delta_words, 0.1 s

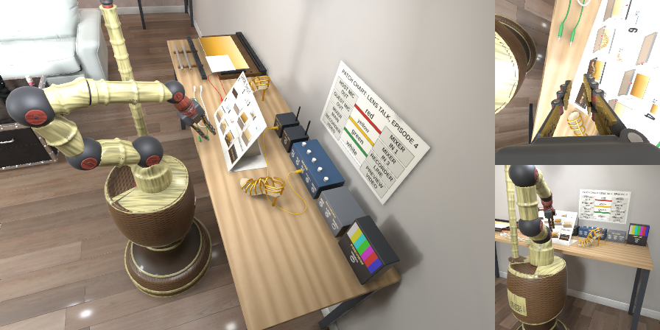R -109 843 916, 40 89 23, 69 -45 56, 26. Base. Camera 1854, 6 75 66, 100 -8 0

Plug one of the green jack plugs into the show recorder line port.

R left 32 down 23 away 47 tipaway 2 cw 7 tipleft 11 B500500500
